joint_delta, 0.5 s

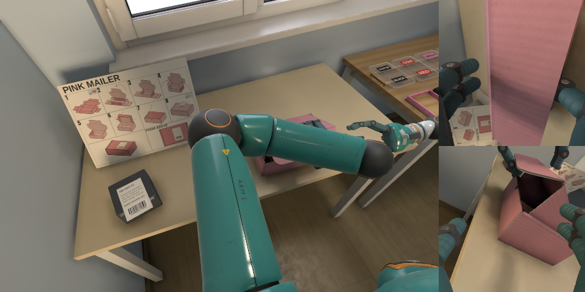R joints 47 55 -20 74 141 -77 -45, 514 -197 84, 1 99 -12, 77 7 63, 104, tips 0 -61 146, 12 60 147, -12 60 146. L joints 116 32 -89 115 42 -97 116, 524 -23 136, 74 6 -66, -66 -7 -75, 71, tips 0 45 145, 12 -44 146, -12 -44 146. Torso joints 380. Base. Camera 156 255 657, 62 -4 -78, -16 -98 -8

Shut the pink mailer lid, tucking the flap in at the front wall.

R500500500500500500500501t500500500i500500500m500500501 L526576547528568517442499t500500500i500500500m500500500 B500500500
